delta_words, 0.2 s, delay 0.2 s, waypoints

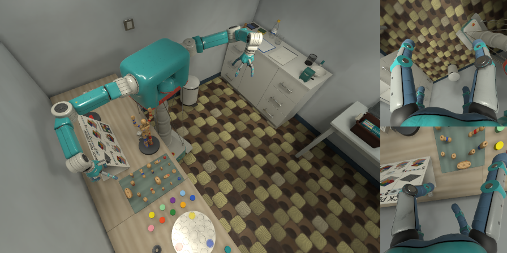R -407 1013 339, 13 98 14, -34 18 -92, 52, tips 0 -33 123, 96 0 109, 0 33 123, -92 0 112. L 395 803 971, 0 100 0, -67 0 -75, 126, tips 0 73 123, 73 0 123, 0 -73 123, -73 0 123. Base. Camera 1321, 6 84 54, 100 -7 0

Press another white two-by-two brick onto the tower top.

R left 11 down 83 near 24 tipaway 1 cw 5 tipleft 3 open 1t500499499i499500501m500501500r496500496 L away 1 ccw 1 B500500500
